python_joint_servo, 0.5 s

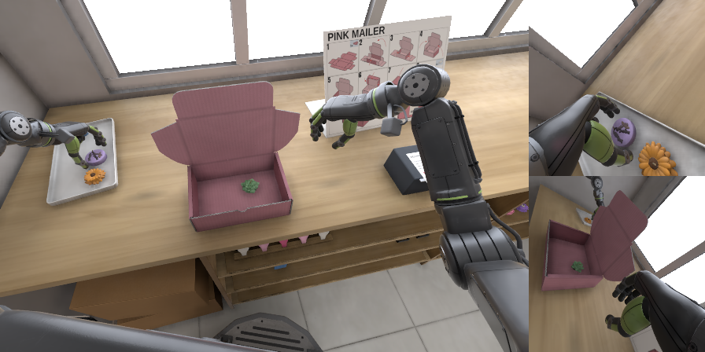R joints 47 18 -24 87 64 -87 -34, 542 -75 946, 5 13 -99, 35 93 14, 34, tips 15 23 124, 21 72 125, 4 71 125, -12 71 122, -28 74 109. L joints 43 74 -54 67 91 -38 -15, 509 575 833, 3 1 -100, -100 -1 -3, 71, tips 15 -4 124, 24 -89 125, 6 -90 125, -10 -40 66, -21 -39 60. Torso joints 411. Base. Head 8 53. Camera 96 13 1372, 59 8 -80, 14 -99 0
right.servo_j([0.825, 0.310, -0.421, 1.525, 1.125, -1.524, -0.598])
right.gripper.move(0.034)
right.move_thumb(0.015, 0.023, 0.124)
right.move_index(0.021, 0.072, 0.125)
right.move_middle(0.004, 0.071, 0.125)
right.move_ring(-0.012, 0.071, 0.122)
right.move_little(-0.028, 0.074, 0.109)
left.servo_j([0.746, 1.285, -0.946, 1.172, 1.597, -0.661, -0.253])
left.gripper.move(0.071)
left.move_thumb(0.015, -0.004, 0.124)
left.move_index(0.024, -0.089, 0.125)
left.move_middle(0.006, -0.090, 0.125)
left.move_ring(-0.010, -0.040, 0.066)
left.move_little(-0.021, -0.039, 0.060)
torso.move(0.411)
base.move(0.000, 0.000, 0.000)
head.move(0.141, 0.924)

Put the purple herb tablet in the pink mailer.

right.move_index(0.021, 0.071, 0.125)
left.servo_j([0.726, 1.271, -0.946, 1.156, 1.603, -0.640, -0.267])
left.move_thumb(0.015, -0.004, 0.125)
left.move_index(0.024, -0.090, 0.125)
left.move_ring(-0.010, -0.040, 0.067)
left.move_little(-0.021, -0.038, 0.059)
head.move(0.143, 0.922)
